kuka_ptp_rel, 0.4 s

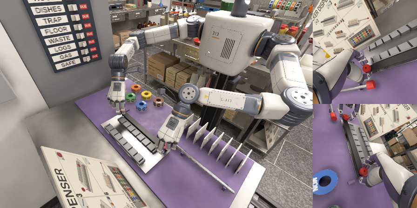R joints 71 42 -75 82 82 -55 -10, 649 -173 60, 0 -1 -100, 70 72 -1, 32, tips 15 23 125, 24 70 126, 6 70 125, -10 40 66, -22 39 59. L joints 76 29 -84 90 43 -77 75, 651 109 62, 0 -1 -100, -98 -18 0, 32, tips 15 -23 124, 23 -70 126, 6 -70 126, -10 -41 65, -21 -39 59. Torso joints 716. Base. Camera 930 323 568, -55 -53 -65, -71 70 4

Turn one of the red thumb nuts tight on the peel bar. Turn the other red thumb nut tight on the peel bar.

R: PTP_REL {A1 1.96, A2 -11.47, A3 4.70, A4 -24.82, A5 19.60, A6 -23.32, A7 -54.62}
R: GRIP(32.2)
L: PTP_REL {A1 -0.44, A2 -12.72, A3 2.70, A4 -14.75, A5 -0.23, A6 -23.56, A7 29.28}
L: GRIP(32.7)
L: SET_ring({ring_x 0.0, ring_y -0.1, ring_z 2.0})
